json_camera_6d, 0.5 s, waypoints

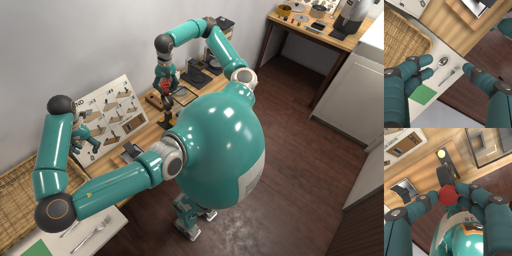R -118 -176 1078, -5 61 79, 93 -27 27, 26, tips 0 -23 146, 12 19 147, -12 21 147. L -395 81 878, -4 61 79, 99 10 -2, 44, tips 0 31 146, 12 -30 147, -12 -30 147. Base. Camera 1059, 4 -62 -79
{"right": {"position": [-0.118, -0.176, 1.078], "rotation": [-0.376, -0.742, 0.555, 0.926, -0.270, 0.266], "gripper": 0.026, "thumb": [0.000, -0.023, 0.146], "index": [0.012, 0.019, 0.147], "middle": [-0.012, 0.021, 0.147]}, "left": {"position": [-0.395, 0.081, 0.878], "rotation": [0.093, -0.784, 0.613, 0.995, 0.100, -0.023], "gripper": 0.044, "thumb": [0.000, 0.031, 0.146], "index": [0.012, -0.030, 0.147], "middle": [-0.012, -0.030, 0.147]}, "base": [0.000, 0.000, 0.000]}

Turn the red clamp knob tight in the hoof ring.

{"right": {"position": [-0.118, -0.178, 1.080], "rotation": [0.384, -0.716, 0.583, 0.922, 0.328, -0.205], "gripper": 0.007, "thumb": [0.000, 0.000, 0.137], "index": [0.012, 0.005, 0.141], "middle": [-0.012, 0.003, 0.140]}, "left": {"position": [-0.395, 0.082, 0.878], "rotation": [0.093, -0.784, 0.613, 0.995, 0.100, -0.023], "gripper": 0.044, "thumb": [0.000, 0.031, 0.146], "index": [0.012, -0.031, 0.146], "middle": [-0.012, -0.030, 0.147]}, "base": [0.000, -0.001, 0.000]}
